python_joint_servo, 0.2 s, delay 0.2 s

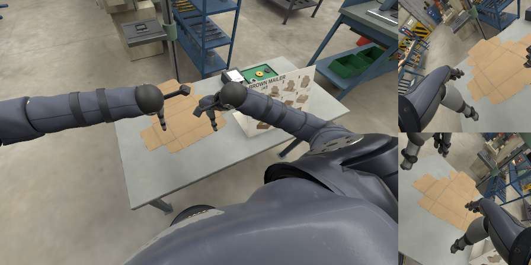R joints 19 50 -31 131 33 -86 45, 440 -224 1062, -7 0 -100, 99 8 -7, 96, tips 15 -12 123, 21 106 124, 4 106 125, -13 107 122, -28 104 102. L joints 87 11 -101 103 47 -83 99, 506 -49 1099, 0 0 -100, -100 0 0, 96, tips 15 12 123, 21 -106 124, 4 -106 125, -13 -107 122, -28 -104 102. Torso joints 875. Base. Head -26 58. Camera 112 -30 1571, 47 -23 -85, -43 -90 0
right.servo_j([0.325, 0.873, -0.533, 2.287, 0.568, -1.499, 0.778])
right.gripper.move(0.096)
right.move_thumb(0.015, -0.012, 0.123)
right.move_index(0.021, 0.106, 0.124)
right.move_middle(0.004, 0.106, 0.125)
right.move_ring(-0.013, 0.107, 0.122)
right.move_little(-0.028, 0.104, 0.102)
left.servo_j([1.517, 0.199, -1.764, 1.803, 0.820, -1.452, 1.721])
left.gripper.move(0.096)
left.move_thumb(0.015, 0.012, 0.123)
left.move_index(0.021, -0.106, 0.124)
left.move_middle(0.004, -0.106, 0.125)
left.move_ring(-0.013, -0.107, 0.122)
left.move_little(-0.028, -0.104, 0.102)
torso.move(0.875)
base.move(0.000, 0.000, 0.000)
head.move(-0.447, 1.019)

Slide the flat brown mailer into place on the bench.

right.servo_j([0.330, 0.874, -0.531, 2.292, 0.574, -1.507, 0.779])
left.servo_j([1.520, 0.199, -1.761, 1.803, 0.825, -1.454, 1.719])
torso.move(0.832)
base.move(0.000, 0.000, 0.001)
